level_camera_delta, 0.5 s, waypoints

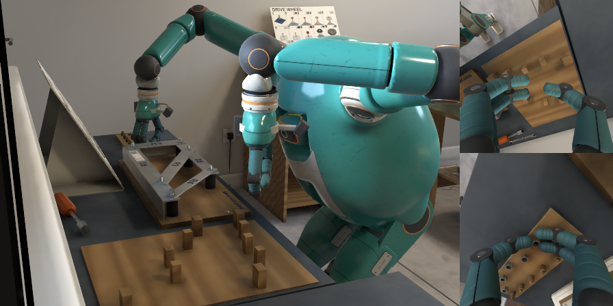R -232 501 1637, 0 100 0, -47 0 -88, 7, tips 0 -14 129, 12 7 130, -12 12 130. L 51 367 947, 0 100 1, -15 1 -99, 19, tips 0 19 129, 12 -18 131, -12 -17 130. Base. Camera 504, 0 30 95, 100 -1 0

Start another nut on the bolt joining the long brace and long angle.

R500500500500501500493t500504499i500499499m500497499 L500500500500499500501t500501500i500500500m500500500 B500500500
